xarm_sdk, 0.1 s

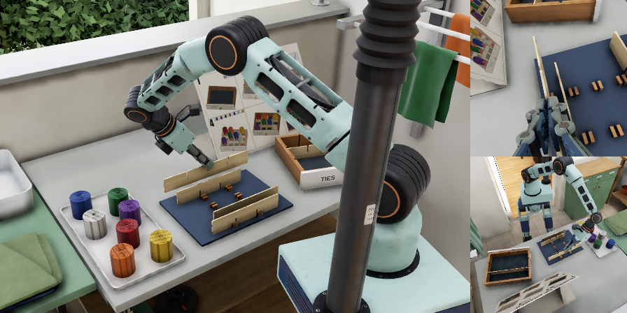R 583 163 92, 18 -60 -78, -96 -28 0, 2. Base. Camera -555 484 816, 81 -29 -51, -33 -94 1
arm.set_servo_cartesian([583.3, 162.9, 91.8, 179.9, -38.8, -73.5])
arm.set_gripper_position(13)
base.move(0.0, 0.0, 0.0)

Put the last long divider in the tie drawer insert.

arm.set_servo_cartesian([583.4, 140.3, 122.2, 179.9, -38.9, -74.5])
arm.set_gripper_position(0)
base.move(-0.2, -0.1, 0.0)
